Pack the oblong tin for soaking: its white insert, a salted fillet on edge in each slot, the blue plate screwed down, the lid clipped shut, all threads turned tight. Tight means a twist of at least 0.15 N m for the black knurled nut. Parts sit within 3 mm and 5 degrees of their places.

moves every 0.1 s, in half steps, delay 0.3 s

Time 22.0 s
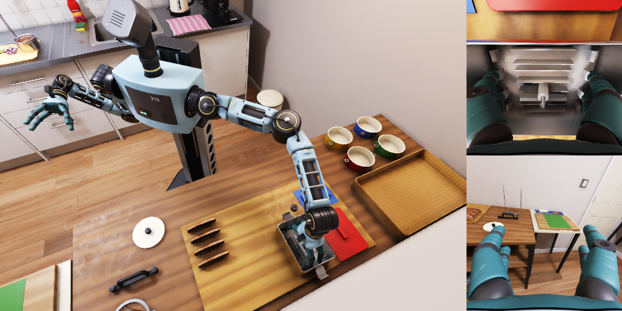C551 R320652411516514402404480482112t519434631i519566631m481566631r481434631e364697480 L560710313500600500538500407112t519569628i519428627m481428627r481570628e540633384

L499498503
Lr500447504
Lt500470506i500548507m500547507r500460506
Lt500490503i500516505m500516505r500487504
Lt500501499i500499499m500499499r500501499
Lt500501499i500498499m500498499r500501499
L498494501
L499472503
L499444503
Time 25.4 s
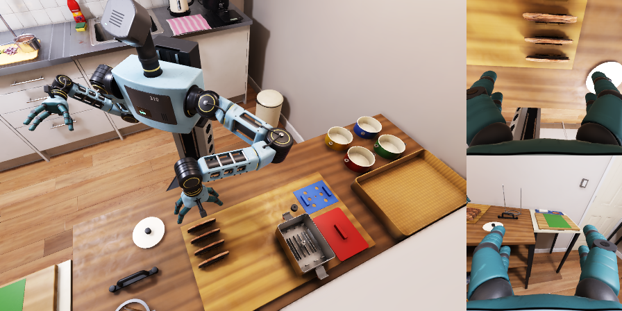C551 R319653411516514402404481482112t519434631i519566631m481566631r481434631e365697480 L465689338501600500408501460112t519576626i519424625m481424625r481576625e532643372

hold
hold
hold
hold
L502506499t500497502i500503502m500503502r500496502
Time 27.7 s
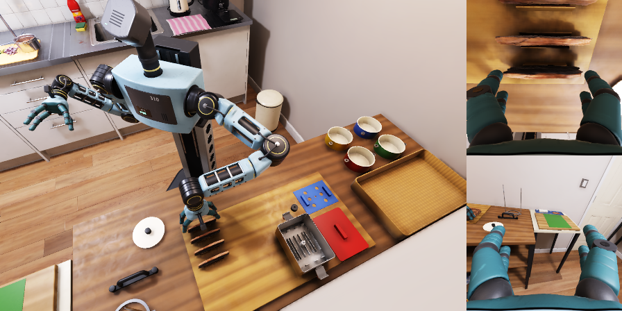C551 R319653411516514402404481482112t519434631i519566631m481566631r481434631e365697480 L464709337500600500408500461112t519564630i519432629m481436630r481564630e532648373

Lt500488503i500526507m500515504r500485504
Lt500487503i500524506
L500486500i500522505
L500462500i500520505
L506430499500496500500r500498500
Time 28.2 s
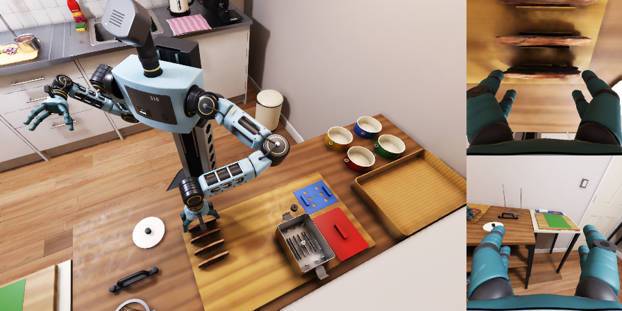C551 R319653411516514402404481482112t519434631i519566631m481566631r481434631e365697480 L464709337500600500408500461112t519563630i519434630m481449634r481551634e532648373

L518404496500490500500
L541396489500478500500
L567404478500462500500
L592428466500448500500
L610456461502438499500
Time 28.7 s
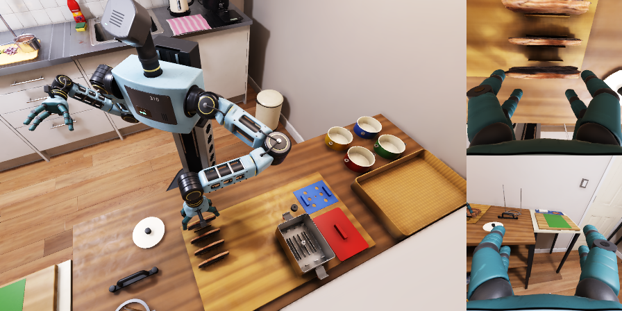C551 R319653411516514402404481482112t519434631i519566631m481566631r481434631e365697479 L466697337500600500409500457111t519562631i519435630m481455635r481544635e534642374

L619478457502434499500
L622490456500432500500
L624496455499432498500
L625498457499430498500
L625500457499430498500
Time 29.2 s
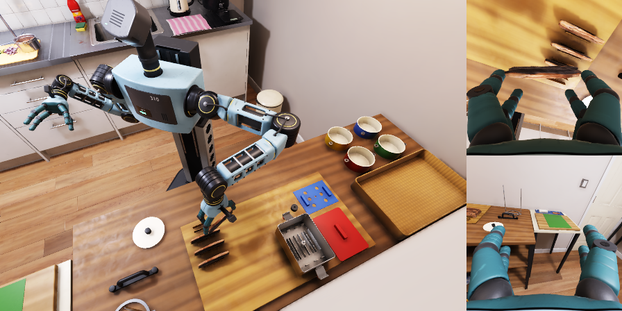C551 R320652411516514402404481482112t519434631i519566631m481566631r481434631e365697479 L488685329499600500435500424111t519562631i519435630m481455635r481544635e541628385

L622498456499430498500
L622500456499432498500
L622500456499432498500
L619502457499434498500
L613502459499436498500
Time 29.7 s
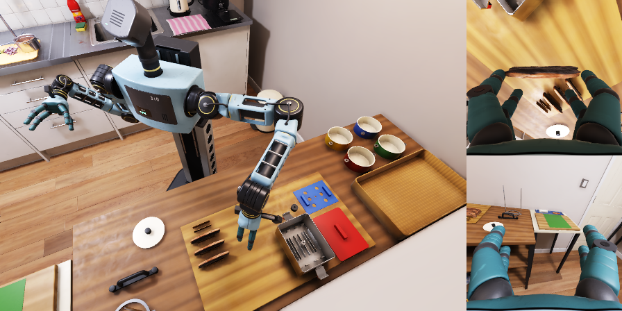C551 R320652411516514402404481482112t519434631i519566631m481566631r481434631e365697479 L515684318499600500483500402111t519562631i519435630m481455635r481544635e542623390

L597506467499444498500
L574512474500456496500
L547512484500472496500
L521508493
L506502498499496498500
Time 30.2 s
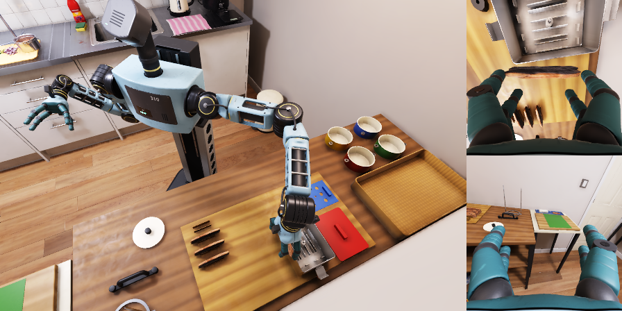C551 R320652411516514402404480482112t519434631i519566631m481566631r481434631e365697479 L540685309498600500530500405111t519562631i519435630m481455635r481544635e541628385

L498500501
hold
hold
hold
L500502500
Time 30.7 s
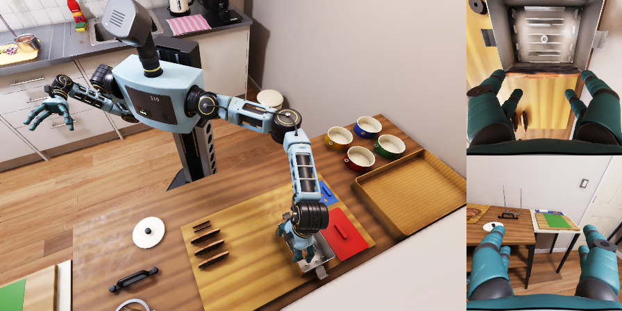C551 R320652411516514402404480482112t519434631i519566631m481566631r481434631e365697479 L544687307500600500538500408111t519562631i519435630m481455635r481544635e540630384

L499508498
L499520498
L498534501
L498552501
L498564501t500487503i500518504
L499568503
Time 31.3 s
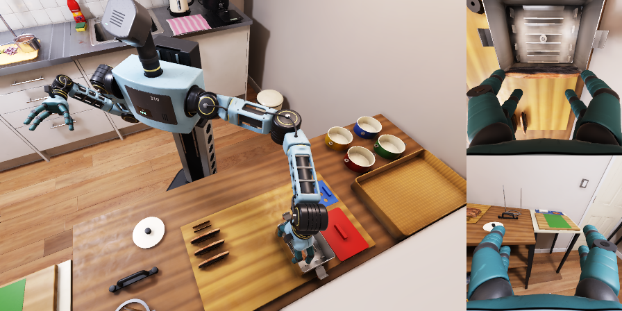C551 R320652411516514402404481482112t519434631i519566631m481566631r481434631e365697480 L545689307500600500538500408111t519562631i519435630m481455635r481544635e540631383

L499562503
L499550503
L498536501
L499520503
hold
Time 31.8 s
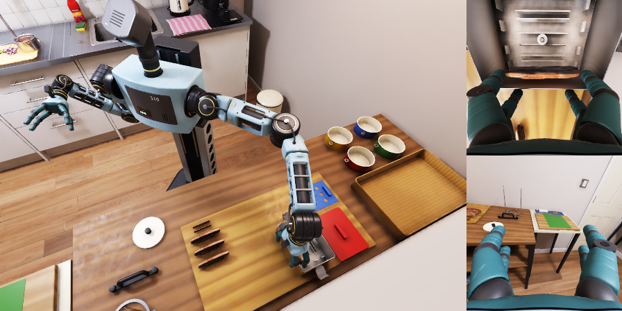C551 R320652411516514402404480482112t519434631i519566631m481566631r481434631e365697479 L545703307500600500538500408111t519562631i519435630m481455635r481544635e539634382

hold
hold
Lt500494502i500509503
Lt500501500i500499500
Lt500502500i500498500m500498500r500502500
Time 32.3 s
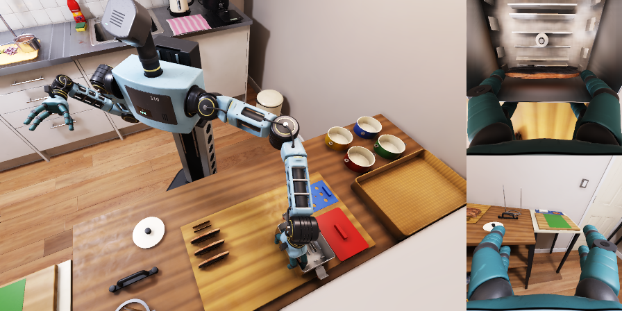C551 R320652411516514402404480482112t519434631i519566631m481566631r481434631e365697480 L545707307500600500538500408112t519563630i519434630m481455635r481544635e539635381

Lt500504500i500496500m500495501r500505501
Lt500509497i500491496m500483498r500517498
Lt500511495i500491495m500479495r500521495
Lt500506497i500496497m500480494r500520494
Lt500501499i500501500m500486494r500515494
L498498501
Lt500501500m500495498r500505498
L498484501r500503499
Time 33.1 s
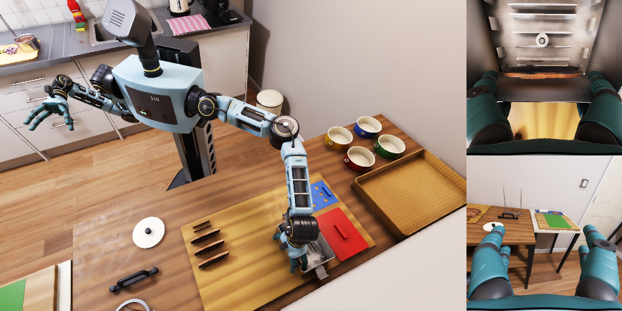C551 R320652411516514402404481482112t519434631i519566631m481566631r481434631e365697480 L545707307500600500538500408112t519572628i519425626m481435631r481564631e539635381

L499460503
L497428503
L493400503500504500500t500502499
L469398509500518500500
L433420521500540500500
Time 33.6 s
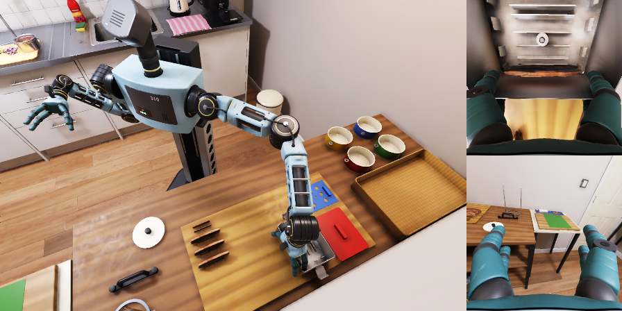C551 R320652411516514402404480482112t519434631i519566631m481566631r481434631e365697480 L545703307500600500538500408112t519571628i519427627m481428628r481572628e539633382

L398452531500560500500t500499500e510474524
L376478536500572500500t500499500
L368492538501578502500
L366500539503580501500
L364500539501580502500
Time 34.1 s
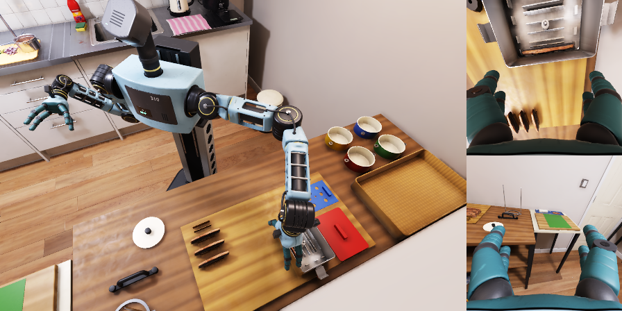C551 R320652411516514402404480482112t519434631i519566631m481566631r481434631e365697479 L532686310501600499514499401112t519572628i519427627m481428628r481572628e541627387

L364500539501580502500
L364500539501580502500
L364500539501580502500
L364502537501578502500
L364502537501578502500
